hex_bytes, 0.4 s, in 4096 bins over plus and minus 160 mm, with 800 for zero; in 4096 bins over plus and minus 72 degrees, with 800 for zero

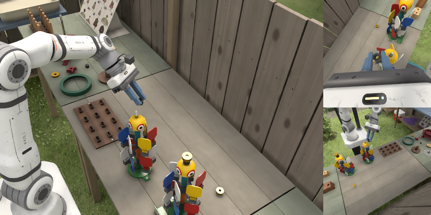R -68 745 841, 57 77 -29, -46 0 -89, 21. Base. Camera 1939, 1 68 73, 100 -1 0

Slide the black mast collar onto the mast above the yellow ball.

8A39D27D4800800800FFF800800800
